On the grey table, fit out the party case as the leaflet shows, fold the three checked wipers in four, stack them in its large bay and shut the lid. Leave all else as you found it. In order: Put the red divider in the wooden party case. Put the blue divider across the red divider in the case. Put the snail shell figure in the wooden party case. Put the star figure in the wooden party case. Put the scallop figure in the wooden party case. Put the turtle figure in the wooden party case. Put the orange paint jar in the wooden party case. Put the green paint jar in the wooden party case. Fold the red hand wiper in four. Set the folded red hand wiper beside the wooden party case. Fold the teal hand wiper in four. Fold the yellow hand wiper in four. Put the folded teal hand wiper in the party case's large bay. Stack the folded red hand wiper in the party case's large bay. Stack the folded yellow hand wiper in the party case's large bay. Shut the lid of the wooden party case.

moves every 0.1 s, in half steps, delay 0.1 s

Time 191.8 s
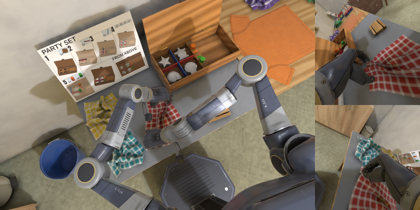C572 R492725276498600500401498485000t516544624i524552626m506551625r490541561l479540555e577649328 L500719324499600500408499462053t514487625i524419625m506419625r490460566l478461560e446667246

L475494502499508504500e502488506
L481496500499506503500
L487498500499504503500
hold
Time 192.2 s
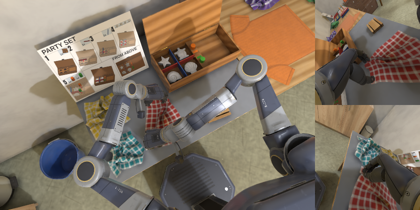C572 R492725276498600500401498485000t516544624i524552626m506551625r490541561l479540555e577649328 L494718325497600499406497467054t514488625i524419625m506419625r490460566l478461560e446665247

hold
Ri499497499
hold
L501500497
L499502498500504500500
L498506501500506500500t501499500i500501500m500501500
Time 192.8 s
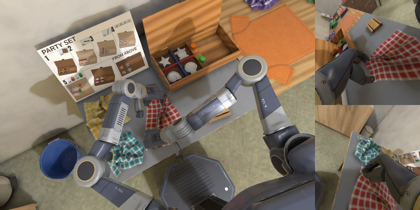C572 R492725276498600500401498485000t516544624i524552626m506551625r491541561l479540555e577649328 L493718325496600499405496468054t514488625i524419625m506419625r490460566l478461560e446665247

L498510501500510500500
L496512501500512500500t500498500
L496514501500512500500t500494499i500502500m500502499r500500499l501500499
L494514502500512500500t500499500m500502500r499500500l501500500
